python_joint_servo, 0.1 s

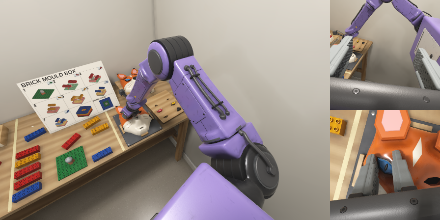R joints 122 9 1 91 74 -7 89, 632 -266 80, 50 12 -86, 23 -97 0, 24. L joints 146 106 64 121 143 90 -84, 331 258 508, 0 -100 -7, -100 0 -1, 94. Torso joints 806. Base. Head -45 48. Camera 107 -56 700, 48 -47 -74, -70 -71 0
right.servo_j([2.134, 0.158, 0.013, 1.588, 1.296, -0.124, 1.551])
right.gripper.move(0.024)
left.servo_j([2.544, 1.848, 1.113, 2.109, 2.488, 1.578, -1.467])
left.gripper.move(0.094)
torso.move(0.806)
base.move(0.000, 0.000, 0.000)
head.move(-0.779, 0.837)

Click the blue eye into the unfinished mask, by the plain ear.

right.servo_j([2.125, 0.173, 0.028, 1.584, 1.294, -0.104, 1.528])
right.gripper.move(0.000)
left.servo_j([2.544, 1.850, 1.113, 2.109, 2.487, 1.580, -1.467])
